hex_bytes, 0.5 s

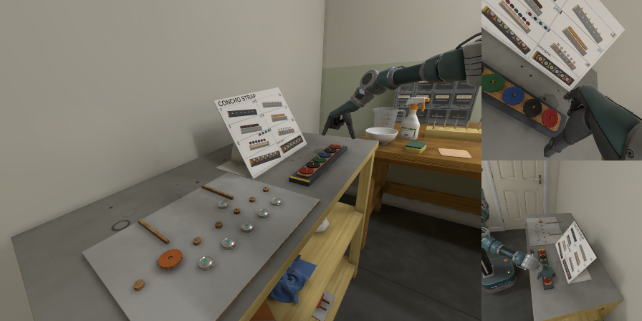R 372 272 873, -1 100 0, -76 0 65, 71, tips 15 -12 123, 15 104 124, 6 43 79, -10 40 66, -22 40 59. Base. Camera 352, -3 37 93, 100 9 0

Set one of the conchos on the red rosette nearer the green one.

8D67F77FD8008008007E38018D97F380273580D7FB7F87CB800800800800800800800800800
